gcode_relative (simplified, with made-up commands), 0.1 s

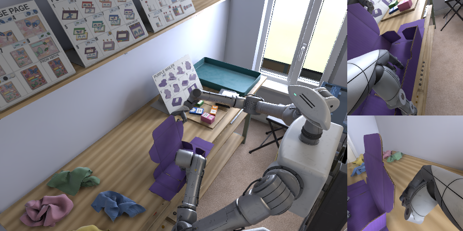R 728 -140 106, -36 58 -74, 80 60 8, 0, tips 23 48 87, 19 51 134, 7 47 80, -10 43 72. L 527 50 23, -14 4 -99, -62 77 12, 68, tips 9 6 133, 17 -110 135, 7 -47 80, -10 -43 71. Base. Camera 36 859 1172, 46 -64 -62, -82 -58 -1

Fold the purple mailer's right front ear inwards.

T1 G91 G1 X-10.3 Y0.8 Z4.7
T2 G91 G1 X0.0 Y0.0 Z0.0 A0.0 B0.0 C0.0 S53.2
